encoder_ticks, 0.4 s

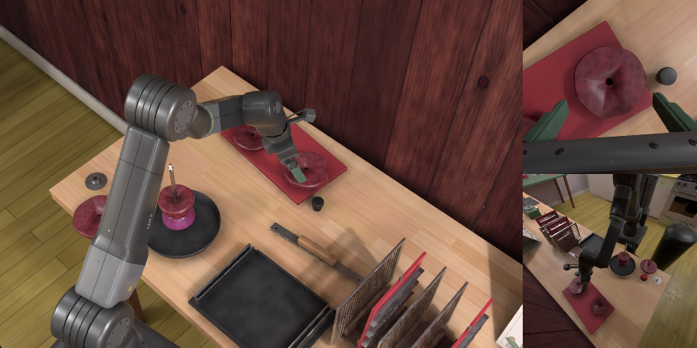R joints -6 50 76 -23 42 -117, 700 -55 86, 27 -24 -93, -66 -75 0, 110. Torso joints 471. Base. Camera -244 -587 1420, 51 34 -79, 56 -83 0
1983,2618,2910,1784,2524,717,110,471,0,0,2048

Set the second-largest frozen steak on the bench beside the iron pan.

2013,2663,2792,1962,2674,571,110,471,0,0,2048
